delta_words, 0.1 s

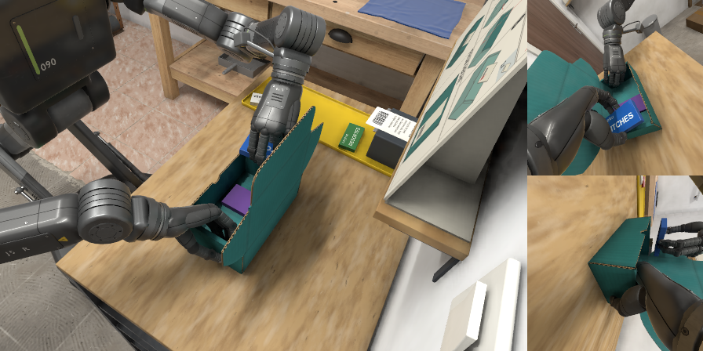R -42 583 290, 56 73 -38, 50 7 86, 4, tips 12 40 122, 20 59 125, 4 59 124, -12 58 122, -28 60 109. L 36 495 471, 4 100 -4, 37 3 93, 43, tips 14 -15 124, 23 -73 125, 6 -73 125, -10 -43 56, -22 -41 51. Base. Camera 611, 5 77 63, 100 -7 0

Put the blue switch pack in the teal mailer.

R near 1 tipaway 0 close 4t501519492i500488496m500494498r500497498l500500500 L left 22 down 8 near 44 cw 10 close 14t501481497i499509499m500508498r500500500l500500500 B500500500
